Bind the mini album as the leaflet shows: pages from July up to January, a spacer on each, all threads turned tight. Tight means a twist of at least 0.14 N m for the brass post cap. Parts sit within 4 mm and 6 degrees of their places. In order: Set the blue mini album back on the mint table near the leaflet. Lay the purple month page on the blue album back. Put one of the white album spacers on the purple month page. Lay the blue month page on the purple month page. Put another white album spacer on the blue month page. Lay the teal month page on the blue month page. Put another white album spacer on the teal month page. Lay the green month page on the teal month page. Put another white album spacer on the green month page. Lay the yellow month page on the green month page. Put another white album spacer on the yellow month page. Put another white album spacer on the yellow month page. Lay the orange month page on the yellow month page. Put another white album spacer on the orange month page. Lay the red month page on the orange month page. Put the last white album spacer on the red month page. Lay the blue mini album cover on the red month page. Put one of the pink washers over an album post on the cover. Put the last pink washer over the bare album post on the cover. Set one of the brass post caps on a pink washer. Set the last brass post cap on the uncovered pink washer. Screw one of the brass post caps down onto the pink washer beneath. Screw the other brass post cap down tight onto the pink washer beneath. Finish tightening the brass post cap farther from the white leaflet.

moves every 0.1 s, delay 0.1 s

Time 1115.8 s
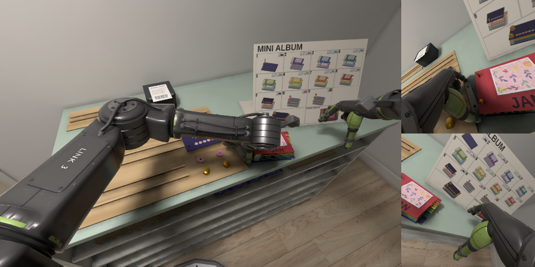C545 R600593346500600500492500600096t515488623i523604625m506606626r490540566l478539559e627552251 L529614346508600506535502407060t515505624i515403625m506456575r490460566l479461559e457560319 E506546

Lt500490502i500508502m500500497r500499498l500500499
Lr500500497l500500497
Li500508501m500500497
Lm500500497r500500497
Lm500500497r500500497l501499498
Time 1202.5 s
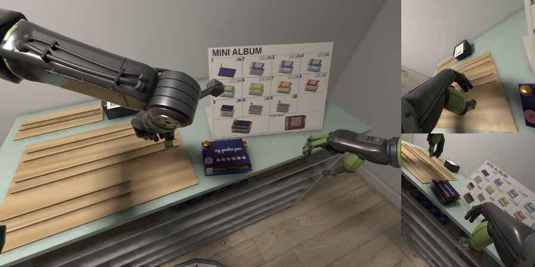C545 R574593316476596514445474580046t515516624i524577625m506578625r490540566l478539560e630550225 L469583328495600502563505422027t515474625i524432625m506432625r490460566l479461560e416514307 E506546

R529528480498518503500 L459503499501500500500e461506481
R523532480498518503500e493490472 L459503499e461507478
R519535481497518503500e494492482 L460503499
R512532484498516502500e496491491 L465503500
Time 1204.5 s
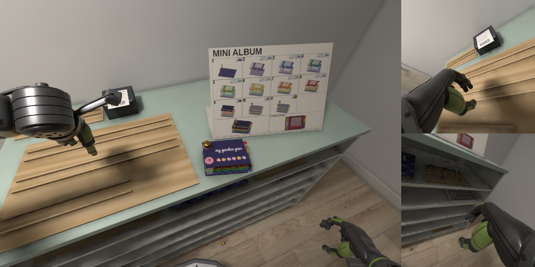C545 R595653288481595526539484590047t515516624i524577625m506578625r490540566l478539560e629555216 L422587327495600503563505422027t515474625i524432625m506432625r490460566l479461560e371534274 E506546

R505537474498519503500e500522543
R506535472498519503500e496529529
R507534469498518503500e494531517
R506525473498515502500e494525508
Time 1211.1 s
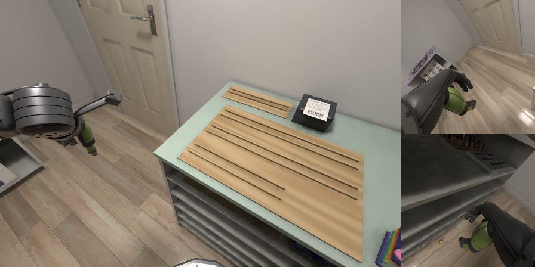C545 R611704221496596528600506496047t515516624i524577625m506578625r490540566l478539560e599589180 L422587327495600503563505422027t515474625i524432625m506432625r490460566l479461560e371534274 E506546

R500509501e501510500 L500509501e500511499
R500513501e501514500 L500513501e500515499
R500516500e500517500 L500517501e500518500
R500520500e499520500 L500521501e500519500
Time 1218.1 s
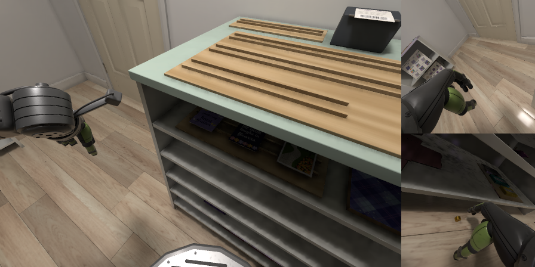C545 R603727229499599516588493546096t515488623i524604625m506606625r490540566l479539559e578611187 L422587327495600503563505422027t515474625i524432625m506432625r490460566l479461560e371534274 E506546

R497500497496483499500
R497501496496483499500
R498501497496483498500
R498501498496483498500
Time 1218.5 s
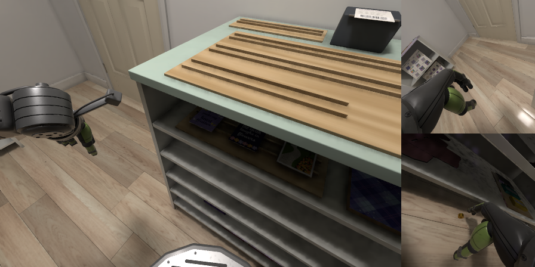C545 R602728227499600509573495568096t515488623i524604625m506606625r490540566l479539559e583609188 L422587327495600503563505422027t515474625i524432625m506432625r490460566l479461560e371534274 E506546

R498502498496484499500
R499503498496487499500
R500503499497489499500
R499502500498492499500
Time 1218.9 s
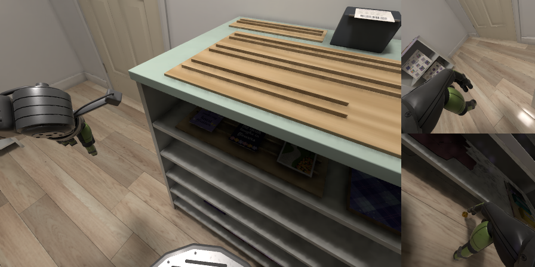C545 R601729226500600503555498583096t515488623i524604625m506606625r490540566l479539559e588608190 L422587327495600503563505422027t515474625i524432625m506432625r490460566l479461560e371534274 E506546

R500501501498494499500
R500500500
hold
hold
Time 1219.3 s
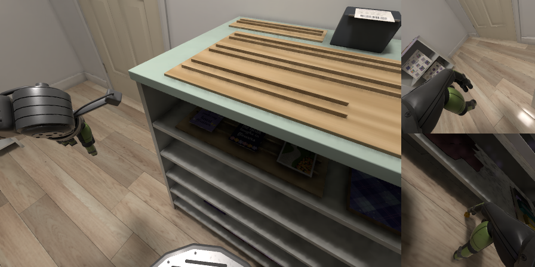C545 R601730226501600500547499588096t515488623i524604625m506606625r490540566l479539559e589608192 L422587327495600503563505422027t515474625i524432625m506432625r490460566l479461560e371534274 E506546

hold
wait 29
R501501500
R502503501
R502504502
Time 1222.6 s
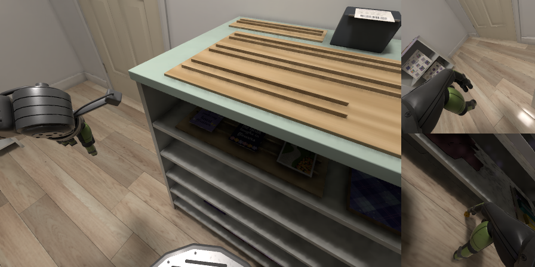C545 R602730226501600500547499588096t515488623i524604625m506606625r490540566l479539559e589609192 L422587327495600503563505422027t515474625i524432625m506432625r490460566l479461560e371534274 E506546

R502504502
R502504501
R501504500e503504509
R497504502500500501500e508503515
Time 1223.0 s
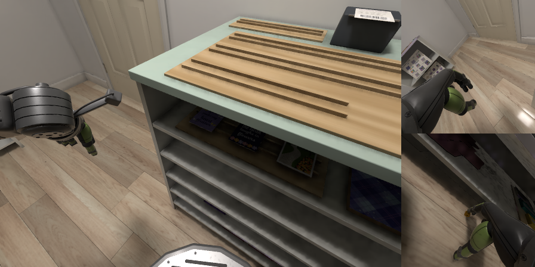C545 R602732226501600500547499588096t515488623i524604625m506606625r490540566l479539559e589610194 L422587327495600503563505422027t515474625i524432625m506432625r490460566l479461560e371534274 E506546

R499504501e512503521
R501503499e511503518
R503501498499500499500e507501511
R499498501e497499495
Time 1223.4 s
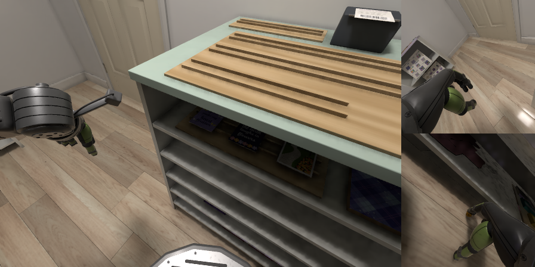C545 R602733226501600501547499588096t515488623i524604625m506607625r490540566l479539559e593612202 L422587327495600503563505422027t515474625i524432625m506432625r490460566l479461560e371534274 E506546

Re495498491
R499499499
hold
hold
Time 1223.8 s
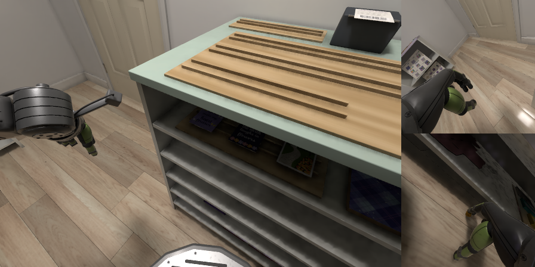C545 R602733227501600500547500588096t515488623i524604625m506606625r490540566l479539559e592611200 L422587327495600503563505422027t515474625i524432625m506432625r490460566l479461560e371534274 E506546

hold
R500499498
R499499497
R498500496
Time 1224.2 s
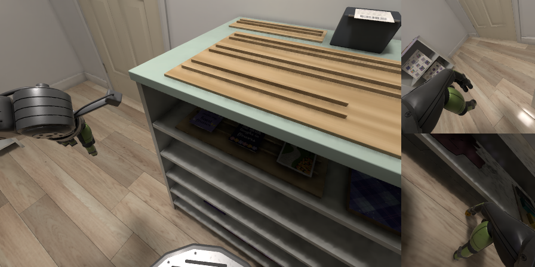C545 R602733226501600500547500588096t515488623i524604625m506606625r490540566l479539559e592611200 L422587327495600503563505422027t515474625i524432625m506432625r490460566l479461560e371534274 E506546

R497500496
R497499495
R497499495
R497500496
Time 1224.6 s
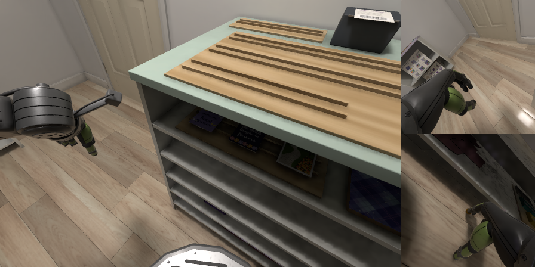C545 R601733224501600500547500588096t515488623i524604625m506606625r490540566l479539559e592611199 L422587327495600503563505422027t515474625i524432625m506432625r490460566l479461560e371534274 E506546

R498500496
hold
hold
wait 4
R501498503
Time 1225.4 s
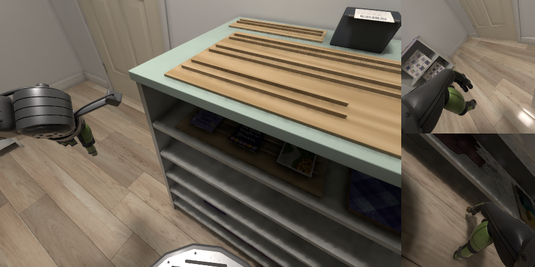C545 R600733223501600500547500588096t515488623i524604625m506606625r490540566l479539559e591611199 L422587327495600503563505422027t515474625i524432625m506432625r490460566l479461560e371534274 E506546

R503497506
R505498507
R505499508
R504500507
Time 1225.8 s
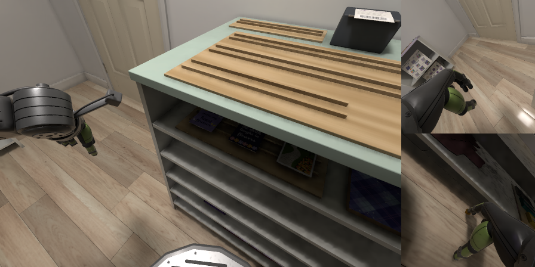C545 R602733225501600500547500588096t515488623i524604625m506606625r490540566l479539559e592611199 L422587327495600503563505422027t515474625i524432625m506432625r490460566l479461560e371534274 E506546

R502502504
R501503502
R500503500
hold
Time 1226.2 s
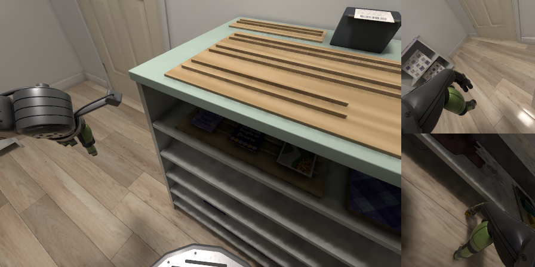C545 R603734227501600500547500588096t515488623i524604625m506606625r490540566l479539559e592612201 L422587327495600503563505422027t515474625i524432625m506432625r490460566l479461560e371534274 E506546

R500500500
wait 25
R500500500
hold
R500500500
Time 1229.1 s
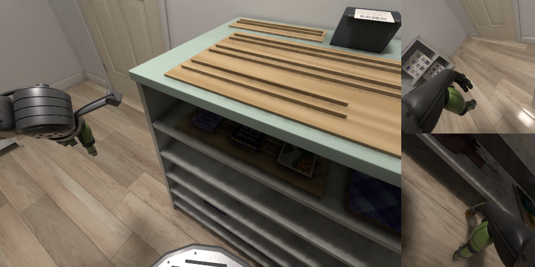C545 R603734227501600500547500588096t515488623i524604625m506606625r490540566l479539559e592612201 L422587327495600503563505422027t515474625i524432625m506432625r490460566l479461560e371534274 E506546

hold
R500500500i500502499
hold
R500500500i500503499
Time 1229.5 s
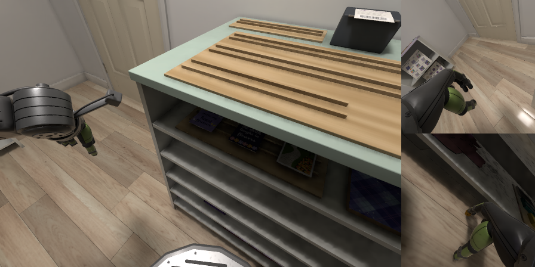C545 R603734227501600500547500588096t515488623i524604625m506606625r490540566l479539559e592612201 L422587327495600503563505422027t515474625i524432625m506432625r490460566l479461560e371534274 E506546

hold
hold
Ri500502499
Ri499500500
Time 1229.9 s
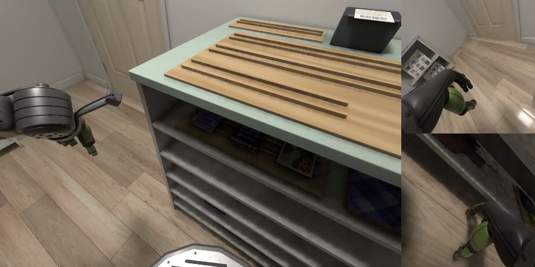C545 R603734227501600500547500588096t515488623i524607624m506607625r490540566l479539559e592612201 L422587327495600503563505422027t515474625i524432625m506432625r490460566l479461560e371534274 E506546

R499500499i500499500e502501503
R499501498499500499500e502501504
R498501497
R497500496m501499501
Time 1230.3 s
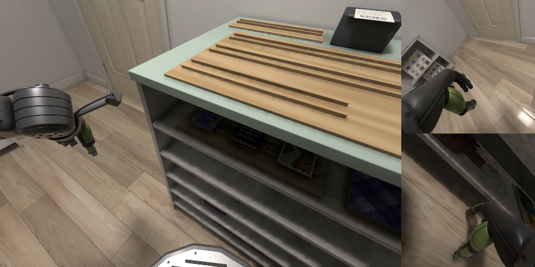C545 R603734226502600500548499588096t515488623i524604625m506607625r490540566l479539559e592613202 L422587327495600503563505422027t515474625i524432625m506432625r490460566l479461560e371534274 E506546

R497500494i500503499m501499501
R497500494i500504499
R497500495i500505498
R498499495
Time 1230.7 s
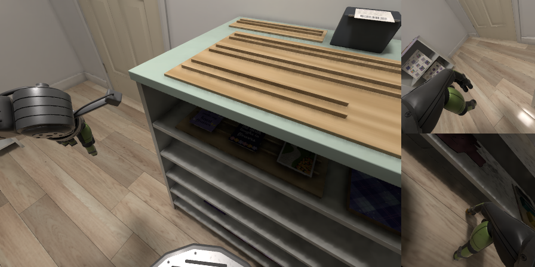C545 R601734224502600499547500588096t515488623i524605625m507606626r490540566l479539559e592612201 L422587327495600503563505422027t515474625i524432625m506432625r490460566l479461560e371534274 E506546

R498498496i500501500
R498498497i500499500
hold
R500499499
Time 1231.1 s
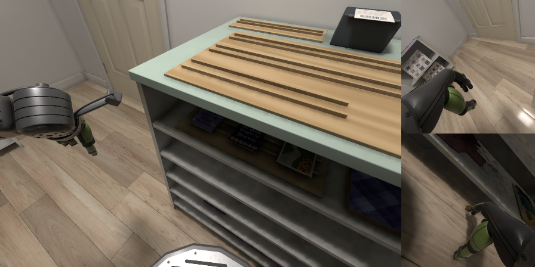C545 R600734223502600499547500588096t515488623i524607624m507606626r490540566l479539559e592612200 L422587327495600503563505422027t515474625i524432625m506432625r490460566l479461560e371534274 E506546

hold
hold
hold
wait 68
R500497503
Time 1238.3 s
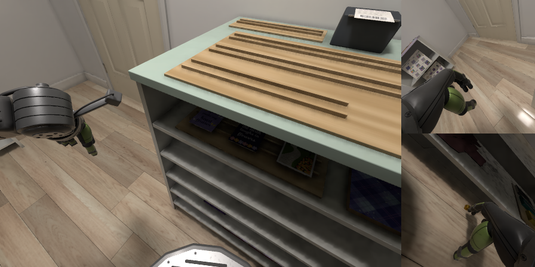C545 R600734222502600499547500588096t515488623i524606624m507606626r490540566l479539559e592612200 L422587327495600503563505422027t515474625i524432625m506432625r490460566l479461560e371534274 E506546

R499496506
R500496512
R501498517
R503500517
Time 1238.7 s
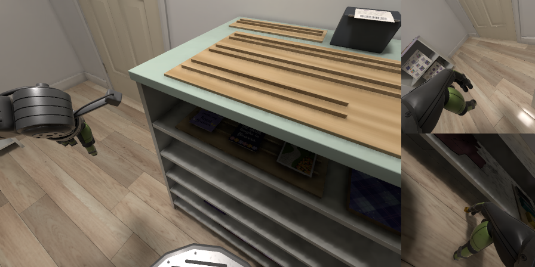C545 R600733225502600499547500588096t515488623i524606624m507606626r490540566l479539559e593611200 L422587327495600503563505422027t515474625i524432625m506432625r490460566l479461560e371534274 E506546

R503502513
R503505508
R502507506
R501507502
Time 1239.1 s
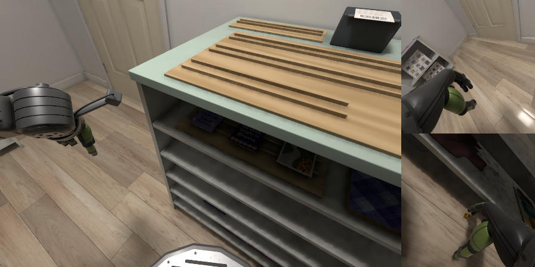C545 R601734231502600499547500588096t515488623i524606624m507606626r490540566l479539559e593612203 L422587327495600503563505422027t515474625i524432625m506432625r490460566l479461560e371534274 E506546

R500506500
R498503497
R498499496
R497497494
